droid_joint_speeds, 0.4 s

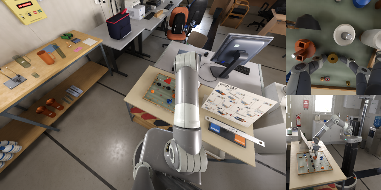R joints -15 59 -31 103 43 39 41, 581 -92 33, 0 0 -100, -19 -98 0, 42, tips 0 -33 176, 30 124 157, 0 31 178, -30 119 162. Torso joints 869. Base. Camera 7 174 924, 52 14 -85, 25 -97 0

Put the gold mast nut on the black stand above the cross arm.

[0.00, 0.00, 0.00, 0.00, 0.00, 0.00, 0.00, 0.80, 0.000, 0.016, -0.001, 0.000, 0.000, 0.000, 0.000, -0.016, 0.000, 0.000, 0.000, 0.000, 0.000, 0.000, 0.000, 0.000]
